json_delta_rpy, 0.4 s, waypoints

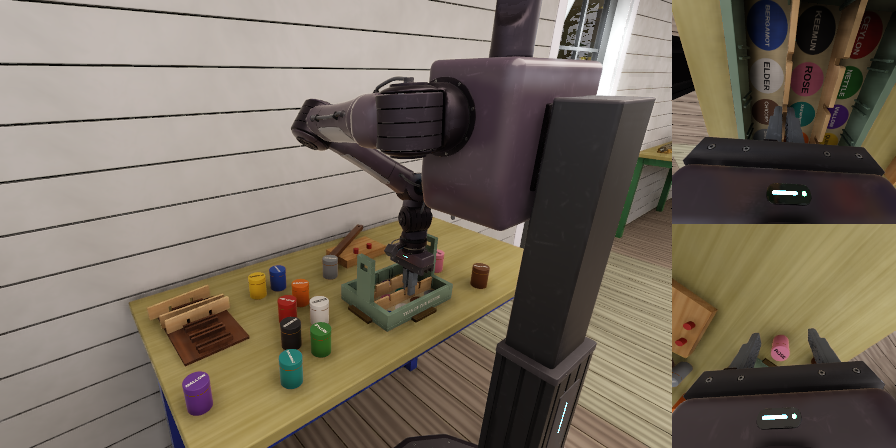R 377 -287 153, 0 0 -100, -67 -75 0, 68. L 247 -13 38, 0 0 -100, 100 0 0, 5. Base. Camera -340 669 575, 75 -55 -37, -60 -80 0

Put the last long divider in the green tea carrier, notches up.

{"right": {"position": {"x": 0.2, "y": 0.1, "z": 0.0}}, "left": {"position": {"x": 0.3, "y": -0.1, "z": 0.2}, "rotation": {"roll": 0.0, "pitch": 0.1, "yaw": 0.0}, "grip": 0.18}, "base": {"forward": -0.1, "left": 0.0, "turn_left": 0.0}}
